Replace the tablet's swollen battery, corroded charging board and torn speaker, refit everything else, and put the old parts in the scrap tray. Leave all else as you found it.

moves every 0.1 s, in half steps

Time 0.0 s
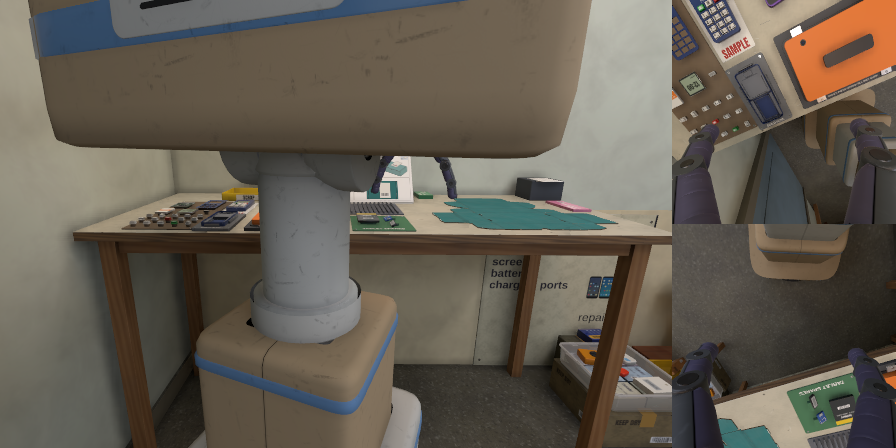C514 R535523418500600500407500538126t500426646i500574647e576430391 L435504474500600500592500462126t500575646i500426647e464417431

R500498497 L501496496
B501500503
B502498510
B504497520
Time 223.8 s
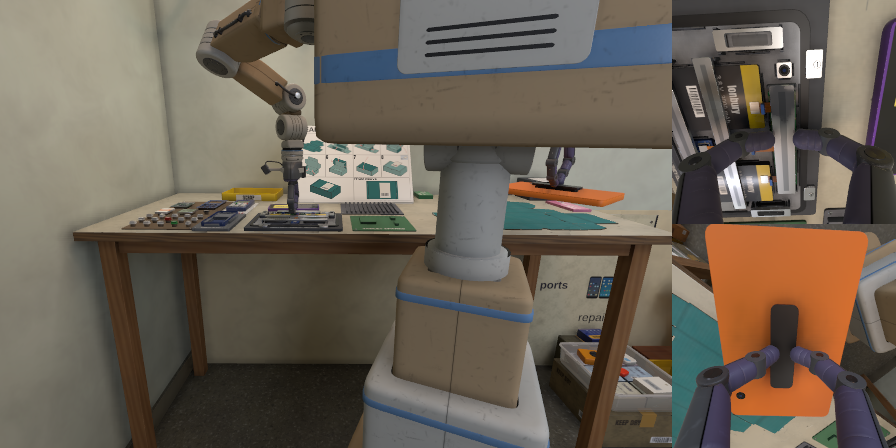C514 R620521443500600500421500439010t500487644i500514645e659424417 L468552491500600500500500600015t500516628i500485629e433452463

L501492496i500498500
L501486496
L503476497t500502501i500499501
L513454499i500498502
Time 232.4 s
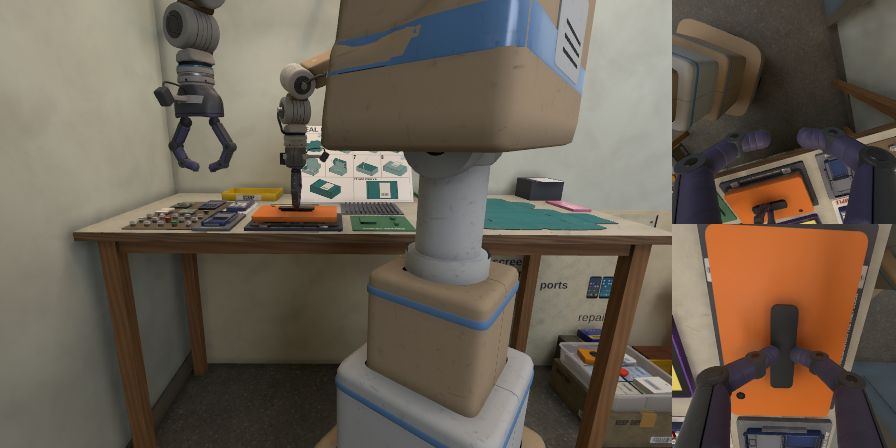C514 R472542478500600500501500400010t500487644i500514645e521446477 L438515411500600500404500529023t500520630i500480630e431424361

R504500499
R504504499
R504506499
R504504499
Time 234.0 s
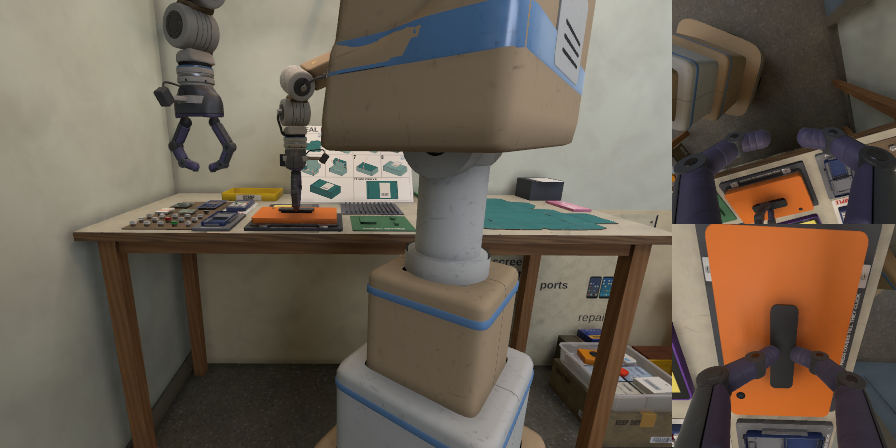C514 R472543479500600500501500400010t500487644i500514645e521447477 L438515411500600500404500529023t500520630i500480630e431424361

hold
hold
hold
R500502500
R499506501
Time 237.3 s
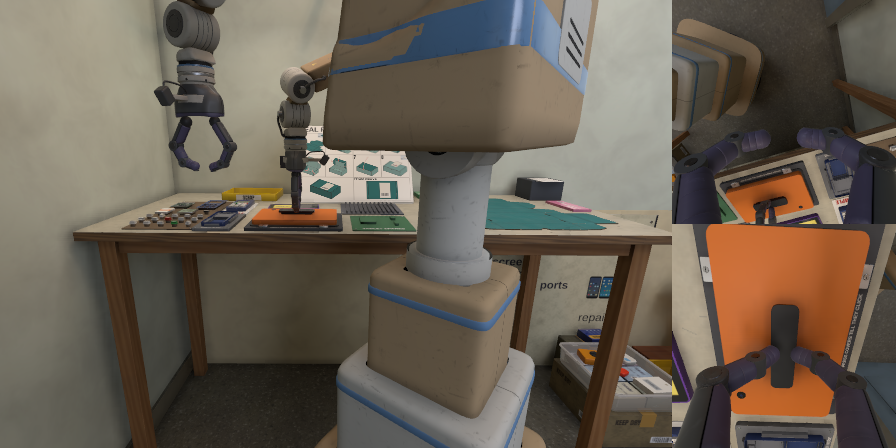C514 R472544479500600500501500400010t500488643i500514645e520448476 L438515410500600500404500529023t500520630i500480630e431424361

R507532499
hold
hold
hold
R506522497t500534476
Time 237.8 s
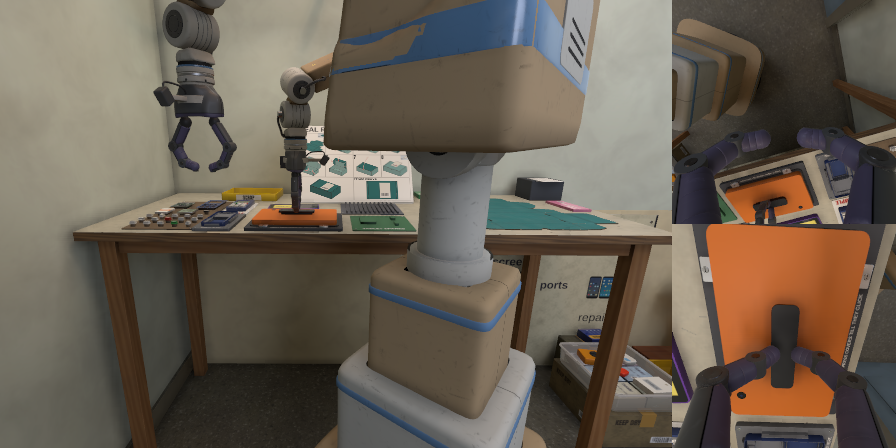C514 R472544479500600500501500400010t500488643i500515645e520449476 L438515410500600500404500529023t500520630i500480630e431425362

R506512497t500522487i500462475
R506506497t500497500i500493496
R509496497t500477503i500520502
R516466499t500473503i500526502
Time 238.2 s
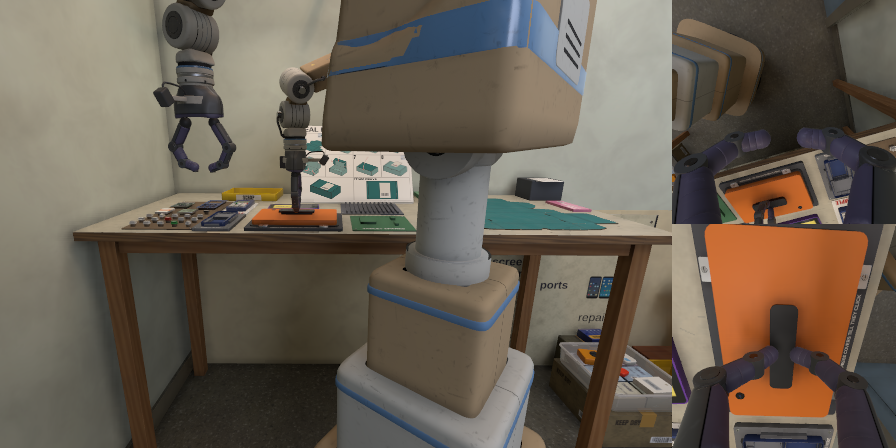C514 R472544478501600499501499400011t500486643i500514644e520448477 L438515411500600500404500529023t500520630i500480630e431425361

R527434499t500472503i500525503
R548420498t500490500i500511500
R567424496t500499500e552438553
R576430498t500503500e559444552
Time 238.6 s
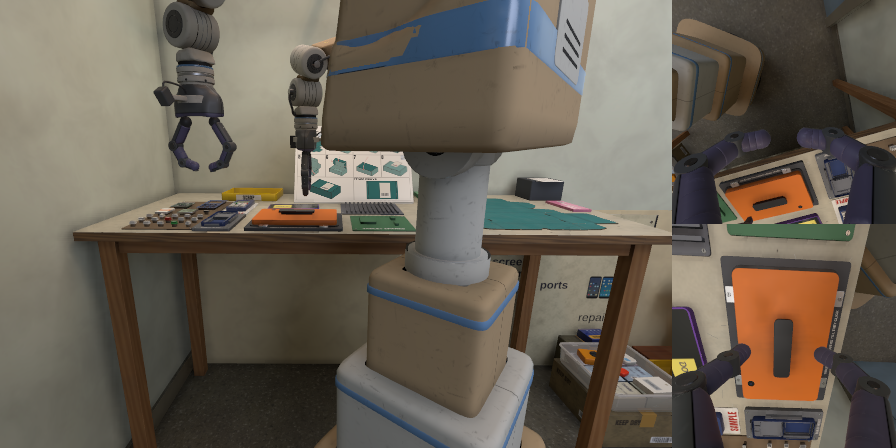C514 R480530478500600500501500400063t500459646i500538646e529436487 L438515411500600500404500529023t500520630i500480630e431424361

R582438498t500503500e563450547
R578448497e559464540
R571460495e551476532
R552470496e537482520
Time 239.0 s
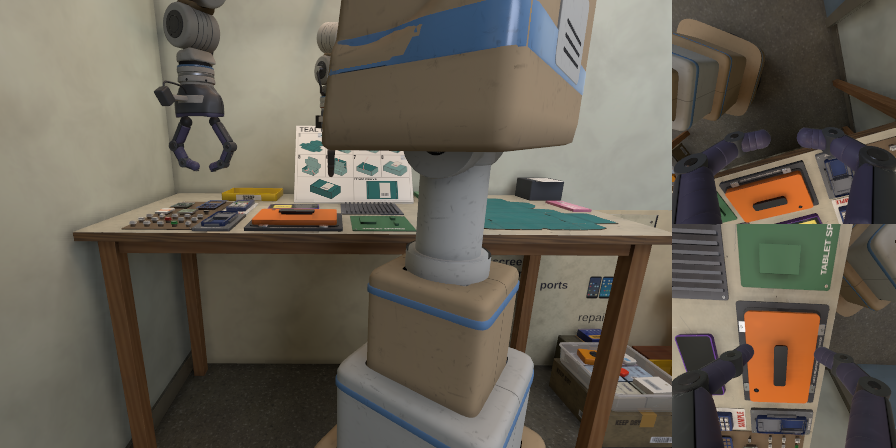C514 R495519478499600500501500400060t500462646i500538646e543427496 L438515411500600500404500529023t500520630i500480630e431424361

R534482498
R516490499499500499500
hold
hold
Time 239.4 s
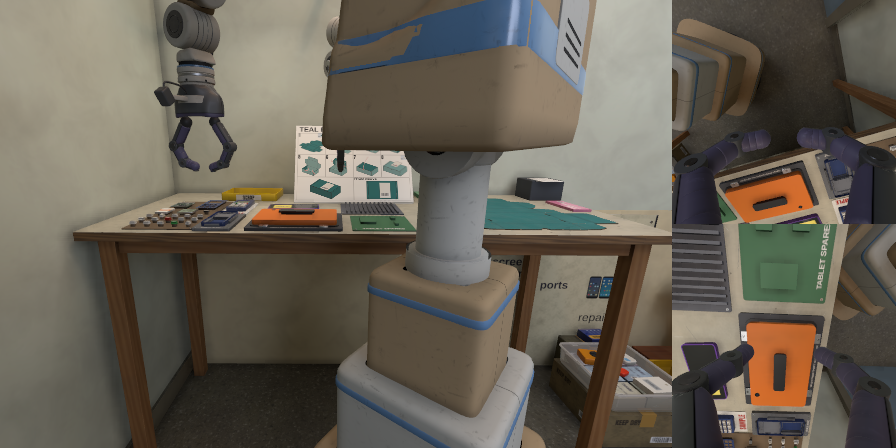C514 R501516478500600499501499400060t500462646i500538646e546426498 L438515411500600500404500529023t500520630i500480630e431424361

hold
R503498497
hold
hold
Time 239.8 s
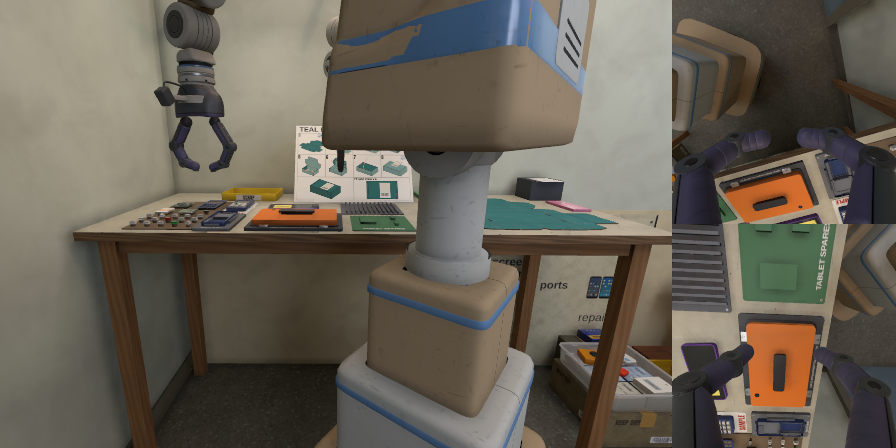C514 R501516478500600499501499400060t500462646i500538646e546426498 L438515411500600500404500529023t500520630i500480630e431424361

hold
hold
hold
hold
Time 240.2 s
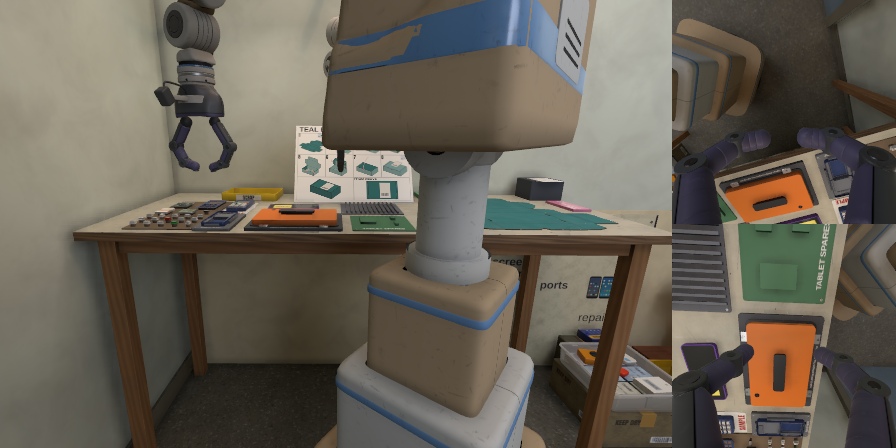C514 R501516478500600499501499400060t500462646i500538646e546426498 L438515411500600500404500529023t500520630i500480630e431424361

done
